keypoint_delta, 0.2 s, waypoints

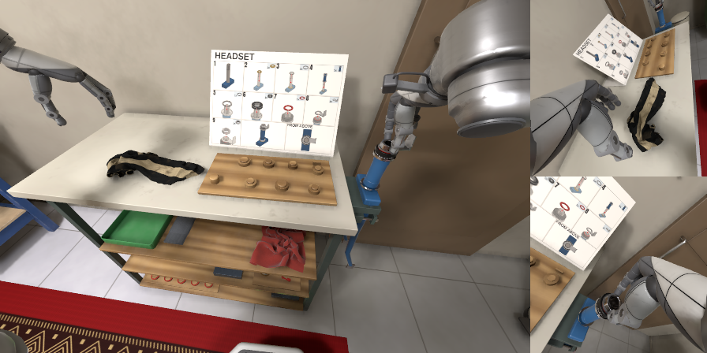R 284 242 391, 9 100 3, 23 -5 97, 20, tips 14 21 134, 18 66 135, 7 47 79, -11 44 70. L -435 215 458, 0 100 0, -82 0 -57, 81, tips 11 -2 134, 25 -100 136, 7 -100 135, -11 -100 131. Base. Head 5 42. Camera 392, 0 67 74, 100 0 0

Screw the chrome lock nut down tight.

R497499504501500511507501475t504535489i504472487m500500497r500500497 L500500500504500503496500497t500501500i500500500m500500500r500500500
